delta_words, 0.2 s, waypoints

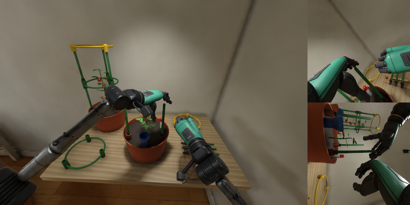R 148 336 387, 37 41 83, -68 -49 54, 20, tips 15 30 124, 23 65 125, 7 64 126, -10 40 66, -21 40 59. L 38 267 409, 35 87 33, -63 48 -61, 96, tips 15 9 124, 21 -102 125, 4 -103 125, -13 -103 122, -27 -98 105. Base. Head -4 19. Camera 574, 1 49 87, 100 -1 0

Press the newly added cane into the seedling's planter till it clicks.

R right 130 down 50 away 30 tipnear 6 cw 8 tipleft 23 close 1t500501500i500499500m500499500r500500500l499500500 L right 50 down 52 near 4 tipnear 1 tipleft 1t500500500i500500500m500501500l499498499 B500500500 E500500
